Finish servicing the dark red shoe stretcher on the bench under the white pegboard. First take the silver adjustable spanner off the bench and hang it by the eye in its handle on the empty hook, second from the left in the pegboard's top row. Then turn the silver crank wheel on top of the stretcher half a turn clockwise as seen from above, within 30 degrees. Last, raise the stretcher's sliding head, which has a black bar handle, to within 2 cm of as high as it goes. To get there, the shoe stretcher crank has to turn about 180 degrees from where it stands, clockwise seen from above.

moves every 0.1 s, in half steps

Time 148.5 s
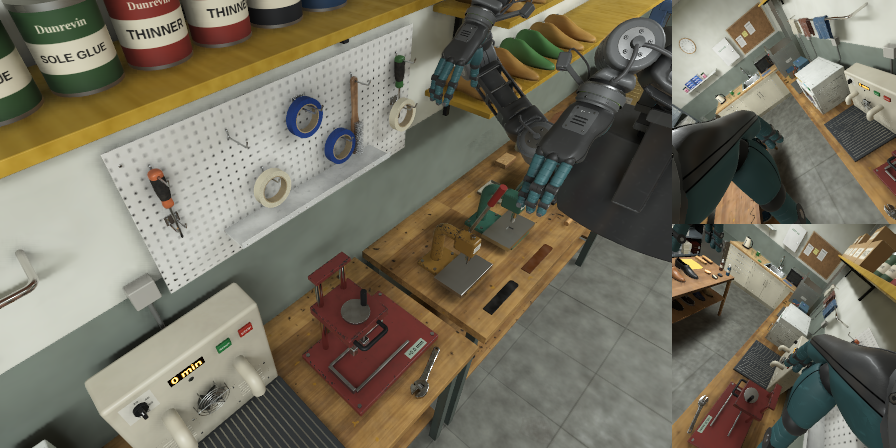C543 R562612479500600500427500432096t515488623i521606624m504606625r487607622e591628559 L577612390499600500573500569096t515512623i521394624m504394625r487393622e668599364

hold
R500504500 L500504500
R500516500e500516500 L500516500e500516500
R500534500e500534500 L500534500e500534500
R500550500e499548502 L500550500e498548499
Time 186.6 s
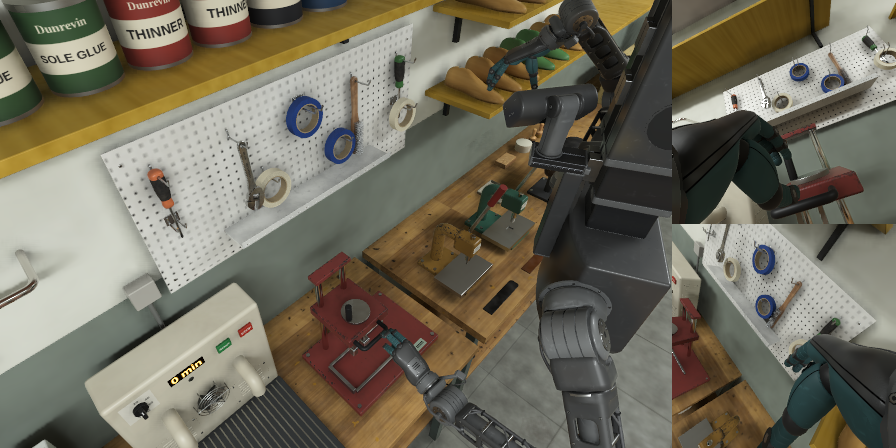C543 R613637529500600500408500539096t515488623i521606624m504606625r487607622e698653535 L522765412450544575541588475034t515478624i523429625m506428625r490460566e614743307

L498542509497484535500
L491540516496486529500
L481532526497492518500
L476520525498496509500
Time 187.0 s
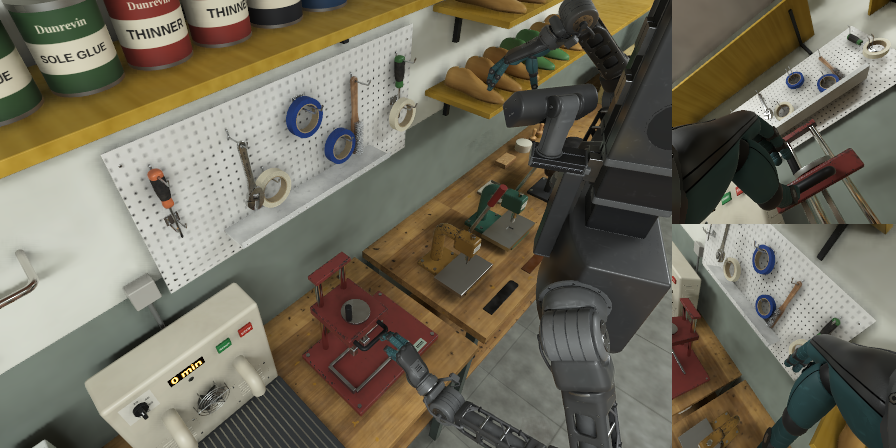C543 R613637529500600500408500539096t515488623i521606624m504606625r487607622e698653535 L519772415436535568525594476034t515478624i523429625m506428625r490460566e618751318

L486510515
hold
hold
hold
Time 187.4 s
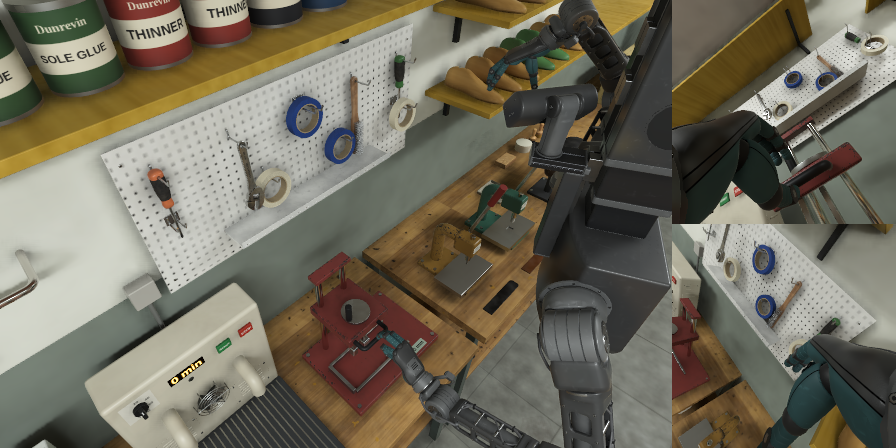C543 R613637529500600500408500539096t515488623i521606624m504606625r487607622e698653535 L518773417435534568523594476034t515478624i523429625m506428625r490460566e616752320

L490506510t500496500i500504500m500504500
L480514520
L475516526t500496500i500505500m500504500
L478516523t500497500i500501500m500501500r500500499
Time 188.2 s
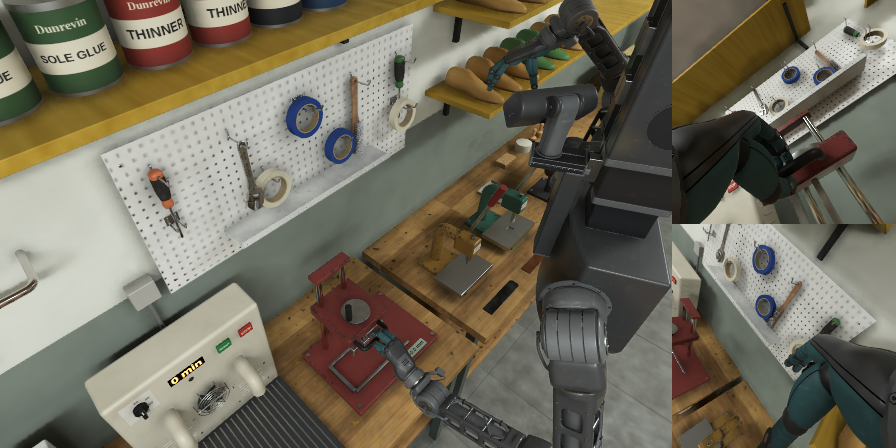C543 R613637529500600500408500539096t515488623i521606624m504606625r487607622e698653535 L513777422435534568524594476017t516468623i523437625m506436624r490460565e611756325

Lt501487496i499505498m500506498r500500499
Lt503474488i499511496m499512495r500499498
Lt504465482i498516494m499516493r500500497
Lr500500497
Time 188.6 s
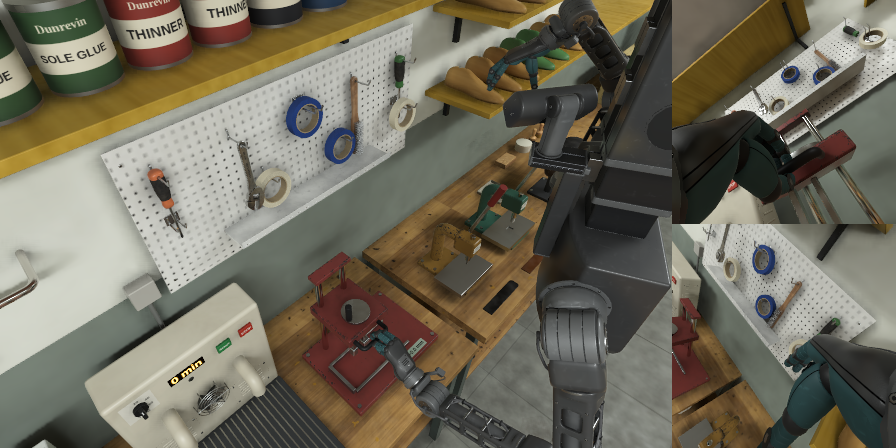C543 R613637529500600500408500539096t515488623i521606624m504606625r487607622e698653535 L512777422435534568524594475007t516463622i523441623m506441623r490459562e611756325

Lt504466482i498515494m500514493r500500497
L501494498i498516494m500515493
L501480498r500499497
L501466498t505465481i498515494m498514494
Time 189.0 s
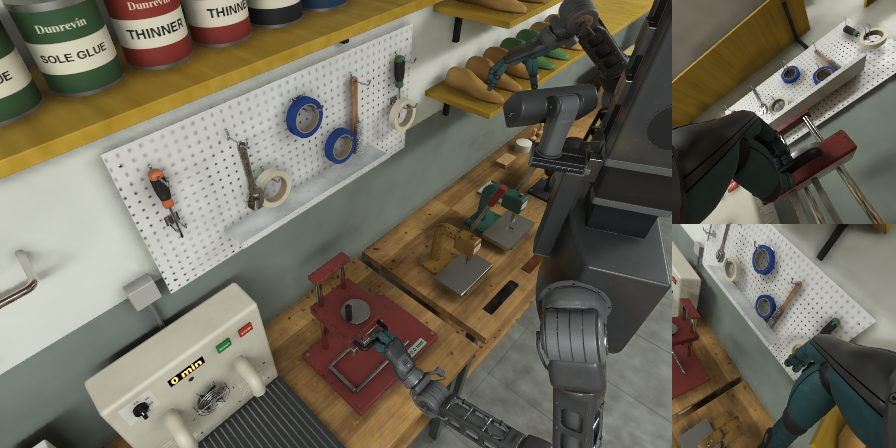C543 R613637529500600500408500539096t515488623i521606624m504606625r487607622e698653535 L512777422435534568524594475007t516464623i523442623m508442623r490459559e611756325

L500454500
L501448498t505464480r500499498
L501446498
L501450498
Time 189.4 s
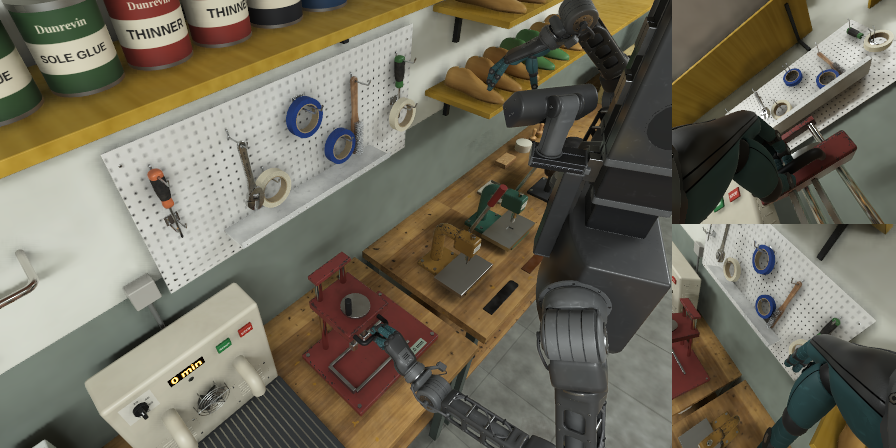C543 R613637529500600500408500539096t515488623i521606624m504606625r487607622e698653535 L513768422435534568524594475007t516464623i524443623m506442623r490458556e612755323

L501458498
L501464498
L501470498
L501474498
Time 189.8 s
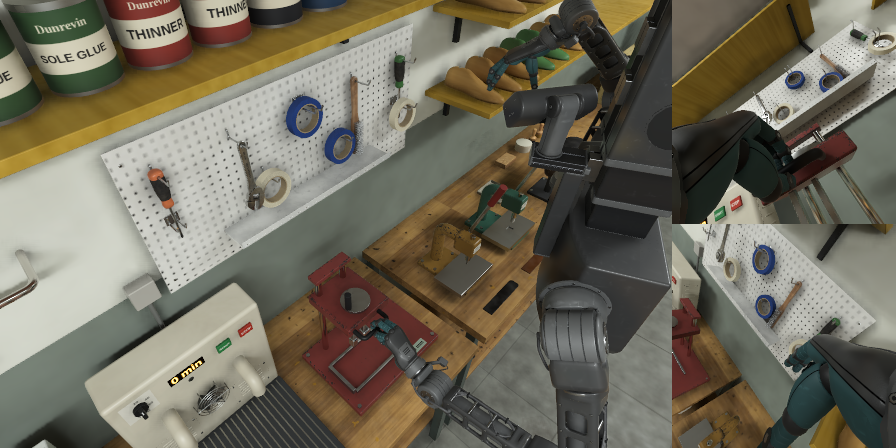C543 R613637529500600500408500539096t515488623i521606624m504606625r487607622e698653535 L513762422435535568524594475007t516464623i524443623m506443623r490458556e613754322

L501474498
L501474498
L501474498
hold
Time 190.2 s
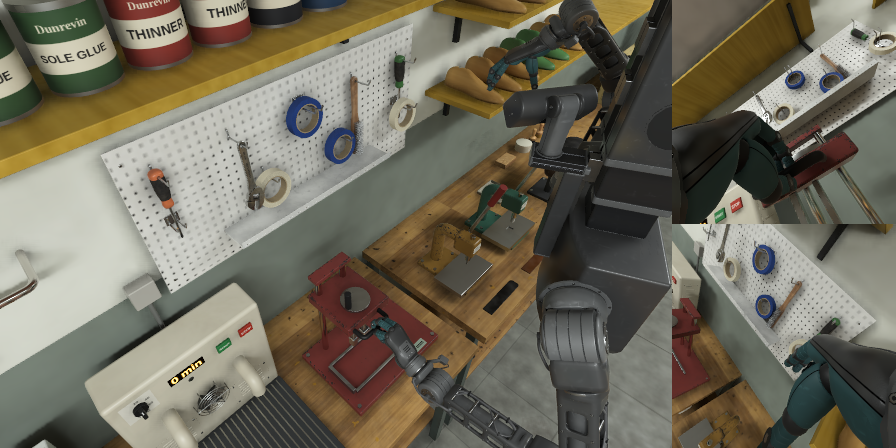C543 R613637529500600500408500539096t515488623i521606624m504606625r487607622e698653535 L513761422435536567525593475008t515468624i523446623m506445622r490458556e613754321

Lr500499500
Lm499510494
hold
L498490499t502477492i499505498m500505497
L498502499t500499500i500499500m501500500r500501500
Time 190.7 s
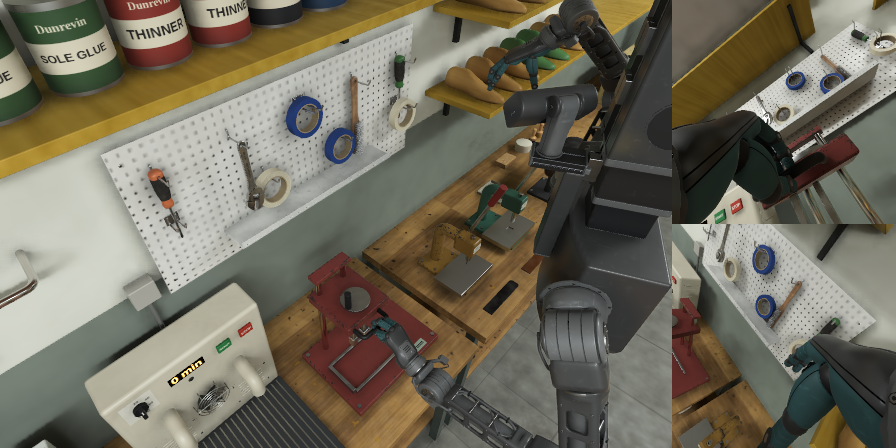C543 R613637529500600500408500539096t515488623i521606624m504606625r487607622e698653535 L513760422435534568524594475009t515470624i523446622m506446622r490457556e613754322

L498508499t500502499i500498500m501497500
Lt500503499i500495500m500495500
L505504494t500500499i500498500m500498500
L515498484t500502500i500497500m500498500
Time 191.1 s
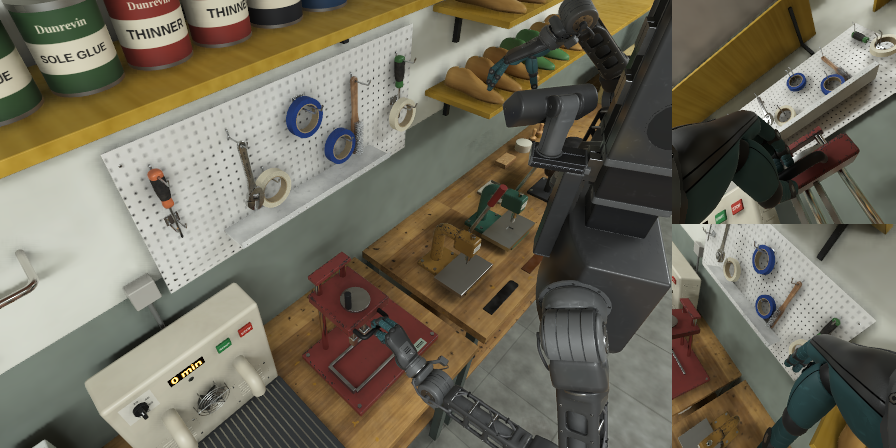C543 R613638529500600500408500539096t515488623i521606624m504606625r487607622e698653535 L513761421435534568523594476015t515472624i523442623m506442622r490458556e613754322

L525492474t500513500i501483502m500484502r500501504
L531486468t500512501m500483503r500501505
L537480460i500487502m500486502r500501505
L546476452t500502500m500494501r500501505
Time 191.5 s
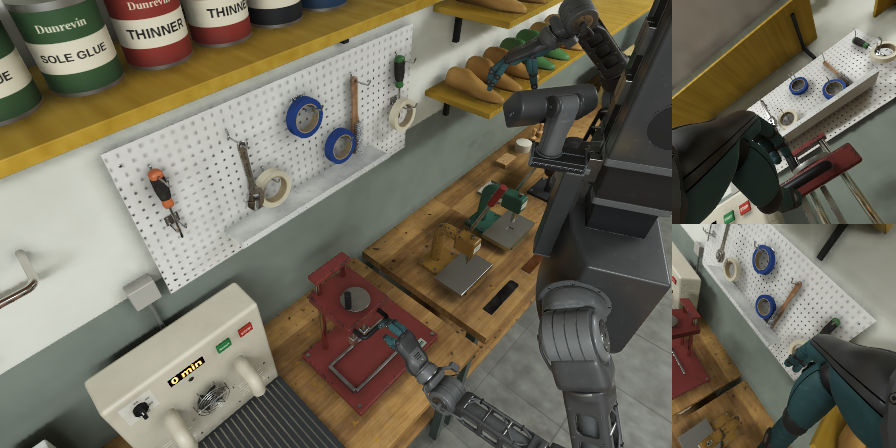C543 R613638529500600500408500539096t515488623i521606624m504606625r487607622e698653535 L519758415435534568524594475043t515484624i524426625m506426625r490459561e619749316

L548476449i500497501r500501505
L542480457
L526484472i500499500
L511492488
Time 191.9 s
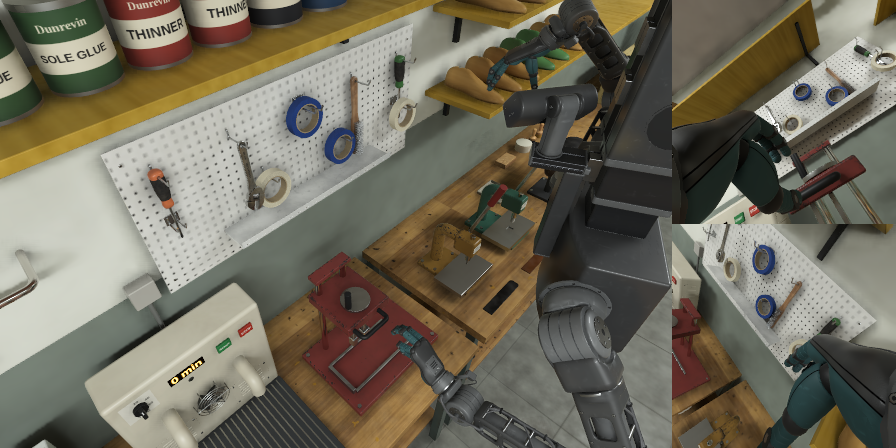C543 R613638529500600500408500539096t515488623i521606624m504606625r487607622e698653535 L527754407435534568524594475045t515484624i524423626m506424625r490460566e627740309

hold
hold
hold
hold
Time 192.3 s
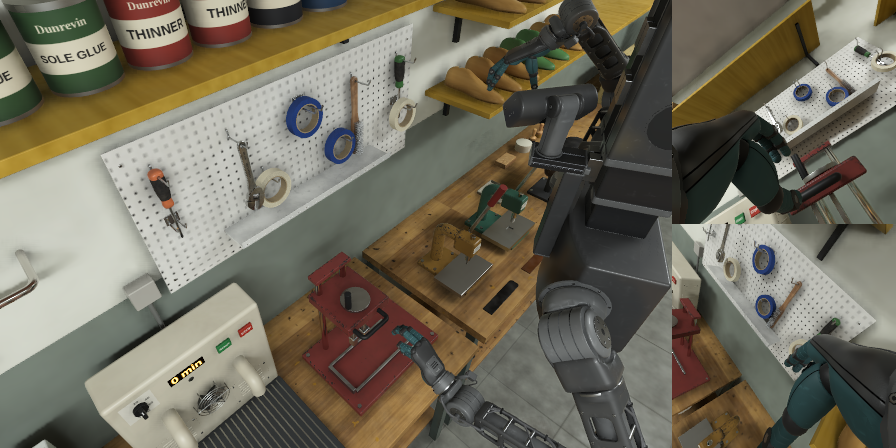C543 R613638529500600500408500539096t515488623i521606624m504606625r487607622e698653535 L527754407435534568524594476045t515484624i524423625m506424625r490460566e628740309

hold
hold
hold
hold
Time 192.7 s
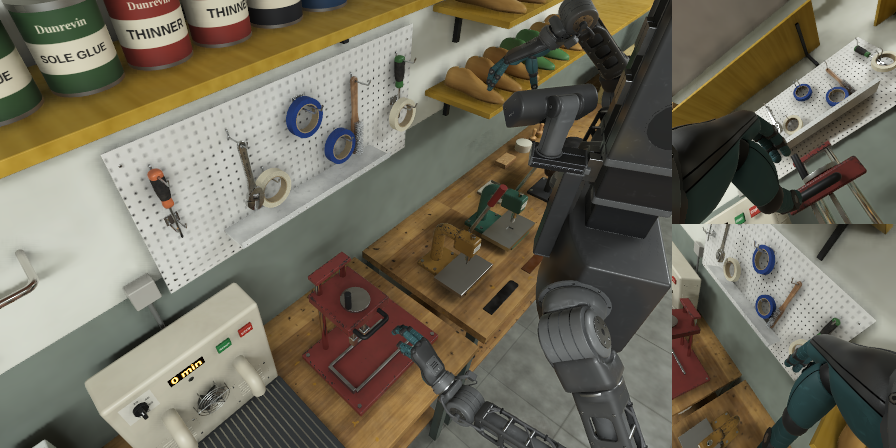C543 R613638529500600500408500539096t515488623i521606624m504606625r487607622e698653535 L527754407435534568524594476045t515484624i524423625m506424625r490460566e628740309

done
